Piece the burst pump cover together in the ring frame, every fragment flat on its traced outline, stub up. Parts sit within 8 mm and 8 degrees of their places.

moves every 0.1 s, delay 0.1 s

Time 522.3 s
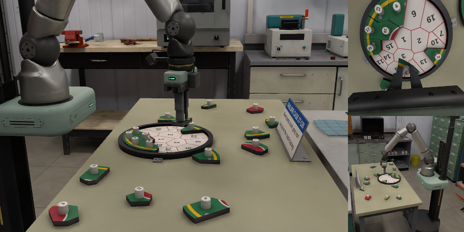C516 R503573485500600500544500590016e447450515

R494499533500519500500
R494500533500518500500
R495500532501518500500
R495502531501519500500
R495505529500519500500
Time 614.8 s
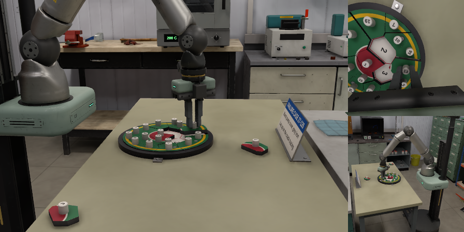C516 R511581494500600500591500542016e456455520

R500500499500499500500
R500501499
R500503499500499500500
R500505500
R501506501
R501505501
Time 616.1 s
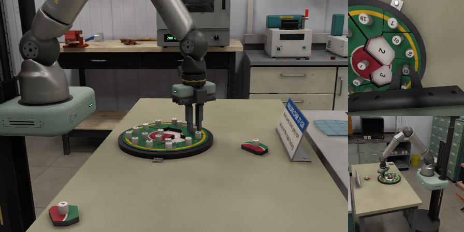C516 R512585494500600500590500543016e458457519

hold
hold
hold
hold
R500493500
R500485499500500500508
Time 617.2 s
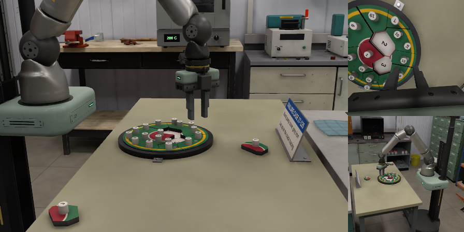C516 R515574492500600500587500550032e455454519

R537499476500489500500
R539502475500489500500
R540505475500489500500
R539509476500489500500
R536511477499489499500
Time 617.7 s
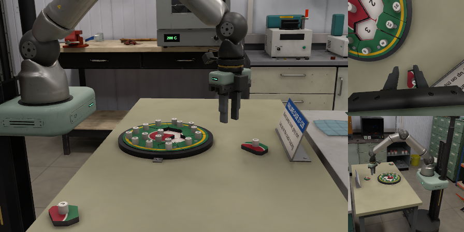C516 R536574479500600500574500567032e466467510

R528512482499489499500
R519511489500491499500
R510509494500494499500
R503506498
hold
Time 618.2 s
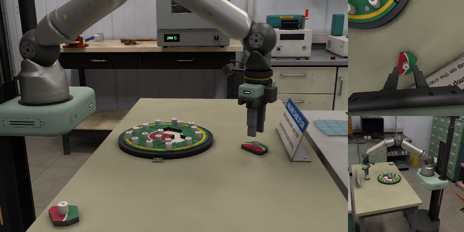C516 R549580470500600500561500579032e475482503

R500501500500500500500
hold
hold
R500504500
R501509500
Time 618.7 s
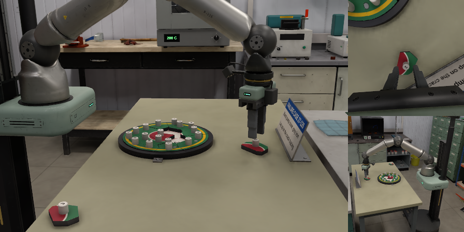C516 R549581470500600500561500580032e475482503

R501512500
R500512500500500500493
R500510499
R500507499
R500503500
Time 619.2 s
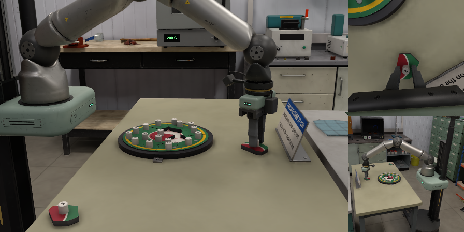C516 R550587470500600500561500580025e477485503

hold
R500500500500500500475
hold
hold
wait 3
R500492500
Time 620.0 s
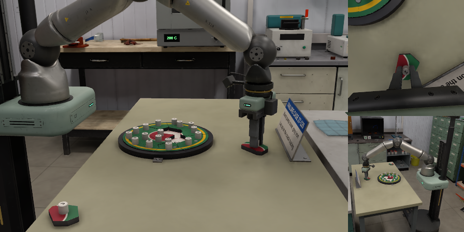C516 R550587470500600500561500580016e477486502

R498483501500499500500
R492473504500496500500
R485469508500493500500
R474475514500491500500
R465485518500491500500e474464506
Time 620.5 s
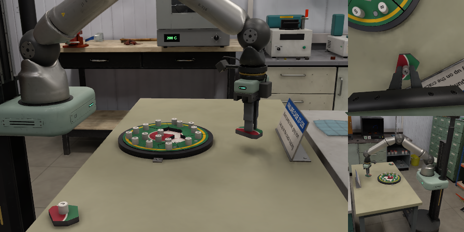C516 R545576472501600500554500584016e472477504

R459493521500491501500
R457497522500490501500
R457499524500490500500
R457499523500491500500
R457499522500491501500
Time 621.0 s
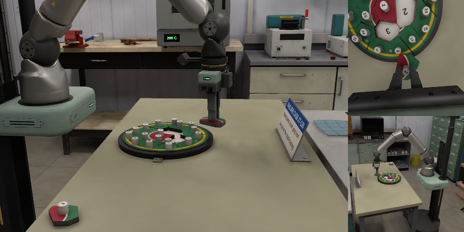C516 R522573485501600500538500593016e457459509

R458500522501490501500
R459502522501490500500
R461505520500491500500
R469508516500491501500
R480511511500492501500
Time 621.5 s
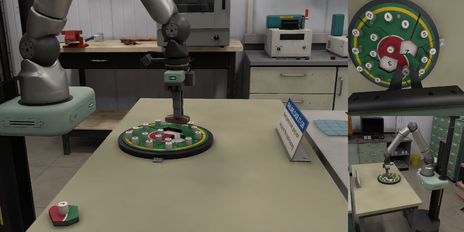C516 R499575496501600500520500598016e443448514

R490512505500495501500
R496512502
R500509500
R500506500
R500503500
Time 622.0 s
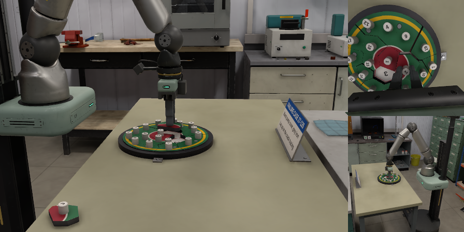C516 R495581498500600500514500599016e445449514

hold
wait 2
R500500500
R500502500
R500505500
R500506500
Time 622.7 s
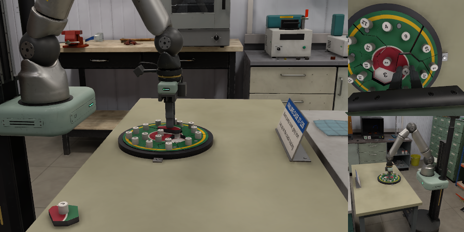C516 R495583498500600500514500599016e446449513

R500506500
R500505501
R501503501
hold
R500500500
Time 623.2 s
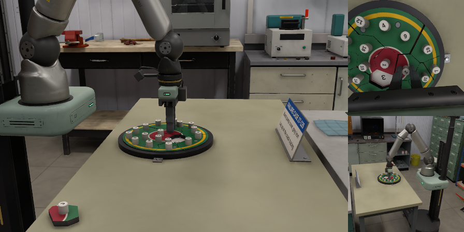C516 R495586499500600500514500599016e448451513

R500501500500500499510
R500501500500500500508
R499500500
hold
hold
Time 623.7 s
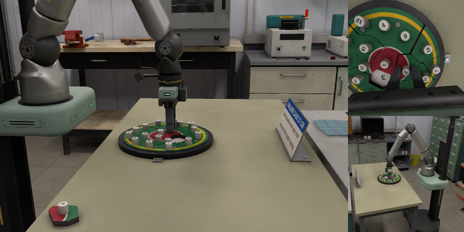C516 R495586499500600500514500599024e448451513

hold
R500493500
R500484500500500500508
R499477497
R496474492
R492479480
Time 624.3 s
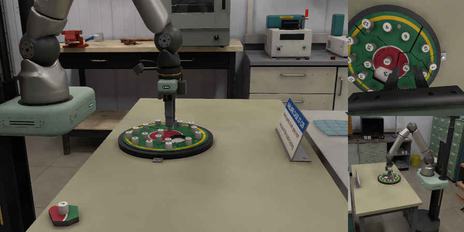C516 R495580498500600500514500599032e444448514

R487487469
R484495461
R481499456
R480500454500499500500
R480500454
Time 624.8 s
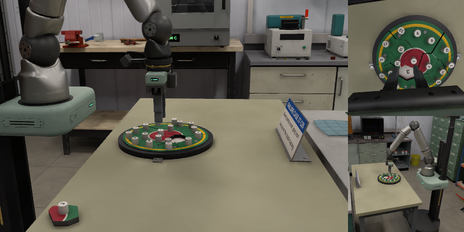C516 R487573481500600500514500599032e436445508

R480500454
R481500454
R480500454
R480500454
R481500454
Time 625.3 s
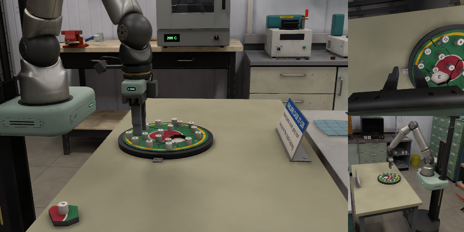C516 R476573455500600500513500599032e432448497

R480500454
R480500454
R480500454
R481500454
R481501454
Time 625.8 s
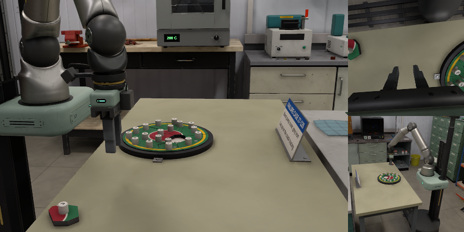C516 R465573429500600501513499599032e428453484

R480503454
R480505454
R481508456
R483511459
R486512468
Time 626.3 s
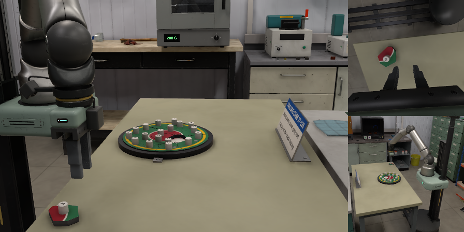C516 R454575403500600501513499599032e425462470

R490511479
R496508489
R499506496
R500503499
hold
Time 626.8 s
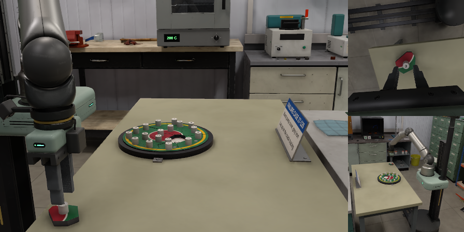C516 R450580393500600500513500599032e424470462

hold
hold
R500504501
R500508501
R500511501
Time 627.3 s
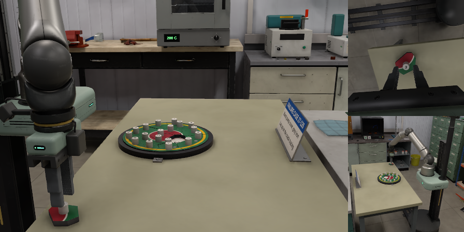C516 R450582393500600500513500599032e424470462

R500512501500500500493
R500510500
R500506500
hold
hold
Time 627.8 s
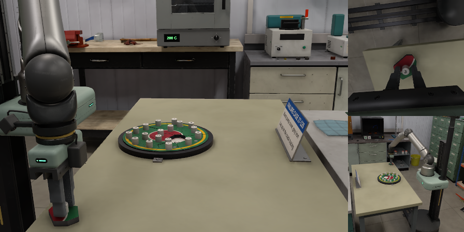C516 R450587393500600500513500599025e425473460

R500500500500500500475
hold
hold
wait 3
R500492500
R501483502500501500500
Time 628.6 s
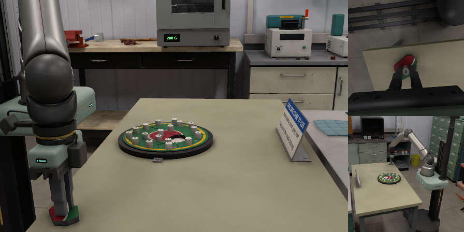C516 R450587393500600500513500599016e425473460

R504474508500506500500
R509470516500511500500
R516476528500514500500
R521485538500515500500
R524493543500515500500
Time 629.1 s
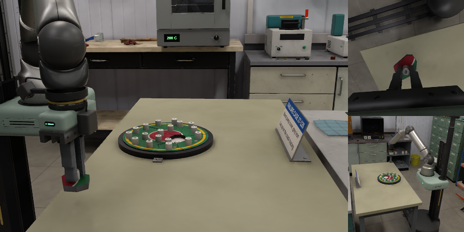C516 R454575401500600500528500596016e426463469

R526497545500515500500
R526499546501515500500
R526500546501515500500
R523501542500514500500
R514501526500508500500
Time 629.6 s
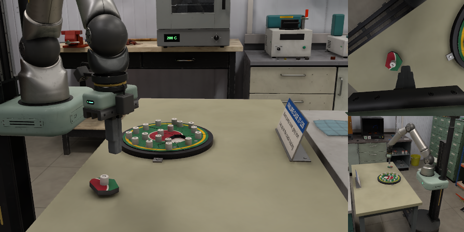C516 R469573428500600500557500582000e433455485

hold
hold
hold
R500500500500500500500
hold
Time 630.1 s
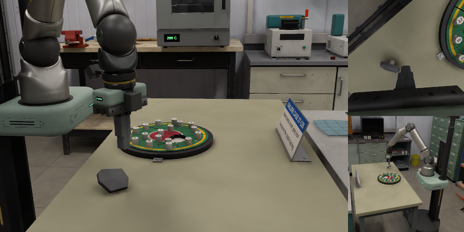C516 R471573432500600500560500580000e435453489

R500500500499500501500
R499500499496500503500
R499500498494498505522
R499500498493495505500
R497500498492491505500
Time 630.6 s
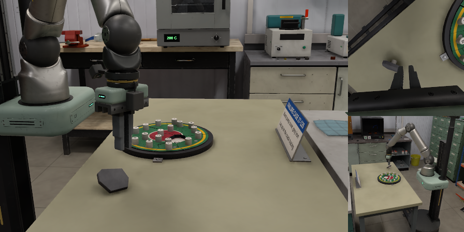C516 R471573431495600493558509581022e437453491

R495499498492487505500
R495499498493484504500
R494499497493483504500
R494499497492484503500
R495500498492484502500
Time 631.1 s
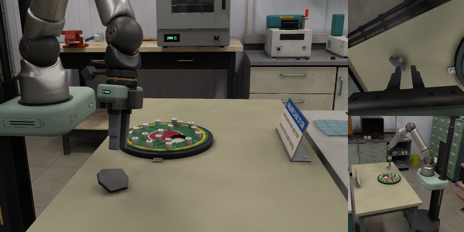C516 R468573430492597477533525591022e439451496

R494499498491484502500
R495499497491484502500
R496499498492484502500
R495499497492484501500
R495499498491484500500
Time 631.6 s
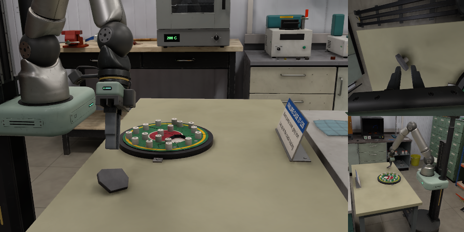C516 R466572429499591460503540591022e439449502

R496499498491484499500
R496499498492484499500
R496499498492484499500
R497500498491484498500
R498502499491483497500
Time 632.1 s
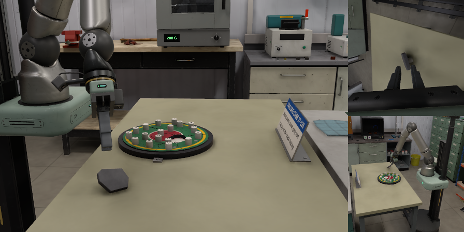C516 R463572428515584447476555580022e443449510

R499505499492485497500
R500509498492489496500
R501512499492493496500
R501512499493497496500
R501510498493500496500
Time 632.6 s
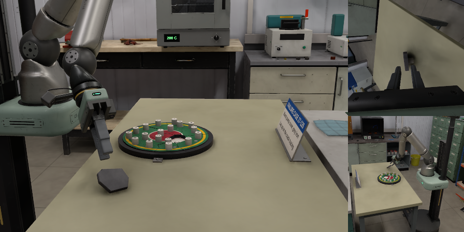C516 R463576427533573440465568564022e458458513

R501507498492500496500
R500504499493500497500
hold
hold
hold
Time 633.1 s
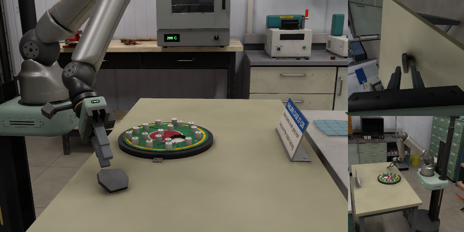C516 R463579426536565433468576557022e468468513

R503502497502499501500
R506503493504497502500
R505505492504498502500
R504507493504500502500
R504507494
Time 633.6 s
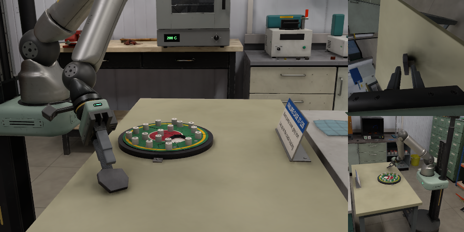C516 R465581424536569438465572560022e466467510

R503507495
R502505497
R502503497
hold
hold
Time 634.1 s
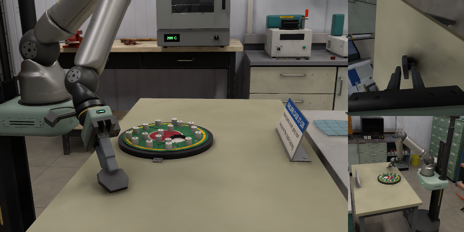C516 R466583421535570438465571561022e467470508

R500499500500500500478
hold
hold
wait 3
R499498502507500504500
R499495504514500508500
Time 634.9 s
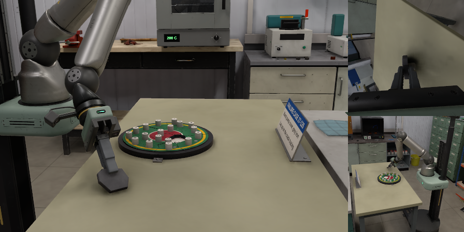C516 R467583421535571438465571561011e467470507

R497492503514500508500
R498490502511499506500
R498490503510499505500
R500490501508500504500e463483484
R501492498506500503500e494496500
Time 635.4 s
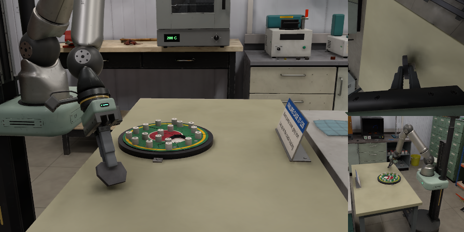C516 R466580423525587457456549575011e444453498

R502497500506500503500e515505509
R500498501506500504500
R498498501506500504500
R500499500506500504500
R501500497510501506500
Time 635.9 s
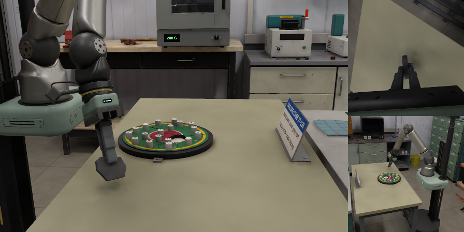C516 R466577423519593468453537580011e448455501

R502501495515501509500
R503501494516500510500
R503500494516500509500
R502500494516501509500
R503500494516501509500
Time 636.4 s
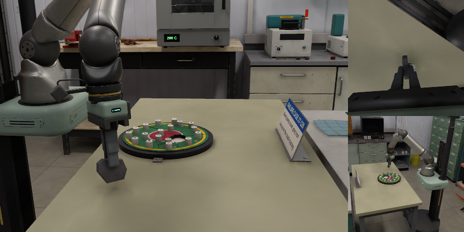C516 R467577420503600493450508587011e462468499

R503499494516501509500
R502499495517501509500
R502501496517501509500
R502503497517500508500
R501505499517500508500
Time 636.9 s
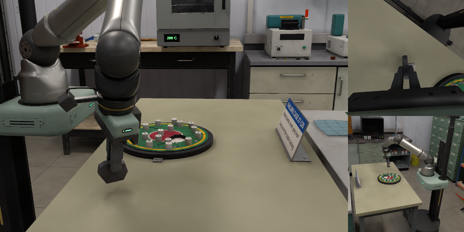C516 R468577417485596525454471584011e467484485

R499506501516500509500
R499507503516500509500
R498506504517501509500
R498504504517501509500
R498502503516500508500
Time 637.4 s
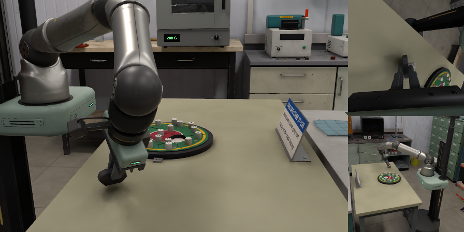C516 R468581418470579553462439570011e465504469

R498500502510500504500
R499500501503500501500
hold
hold
R500502500
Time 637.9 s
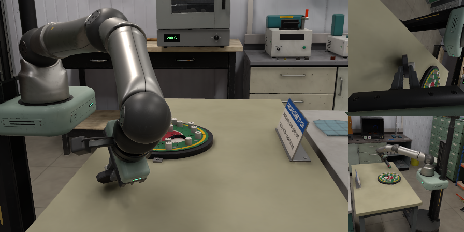C516 R467581419465568564467427560011e462514463

R500504500
R500504500
R500503500500500500510
R500502500500500500504
hold
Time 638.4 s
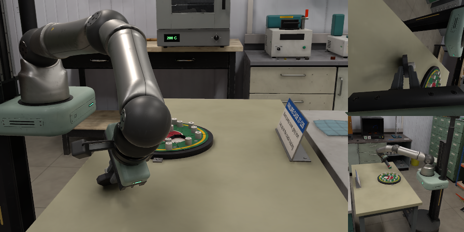C516 R467583419465568564468427560021e462515463

hold
R500499500500500500511
hold
hold
hold
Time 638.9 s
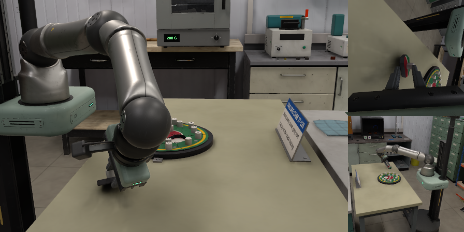C516 R467583419465568564468426560026e462515463

R500500500500500500512
hold
R500500500500500500511
hold
hold
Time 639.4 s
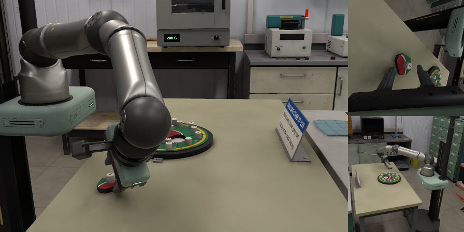C516 R467583419465568564468427560049e462515463

R501499499
R501498498
R502497496
R502495495e492500493
R502495496e488496489
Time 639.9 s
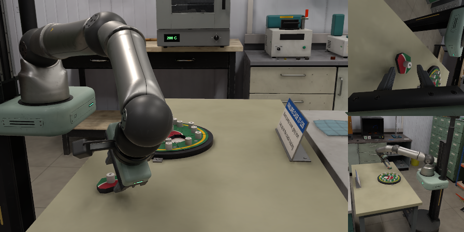C516 R468582418464568564468427560049e461516462

R503494495e484495487
R503495495e484496487
R502496496e487498489
Re493499494
hold
